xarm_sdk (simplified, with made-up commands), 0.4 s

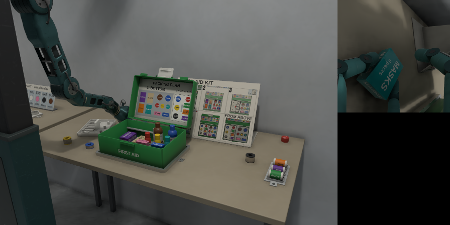R 568 -89 839, 61 -62 -50, -44 -78 44, 58, tips 0 -34 153, 39 22 153, -28 16 153. Base. Camera -632 -912 1391, 83 45 -33, 47 -88 -3
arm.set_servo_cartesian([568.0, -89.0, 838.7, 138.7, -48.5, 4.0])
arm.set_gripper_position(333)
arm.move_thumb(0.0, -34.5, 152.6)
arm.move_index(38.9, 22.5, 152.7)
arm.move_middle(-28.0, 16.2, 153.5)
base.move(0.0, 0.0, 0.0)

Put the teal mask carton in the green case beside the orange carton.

arm.set_servo_cartesian([566.7, -79.6, 850.2, 138.8, -48.5, 7.2])
arm.set_gripper_position(248)
arm.move_thumb(0.0, -29.0, 150.9)
arm.move_index(38.9, 22.6, 152.6)
arm.move_middle(-22.3, 12.9, 151.6)
base.move(0.1, 0.0, 0.0)
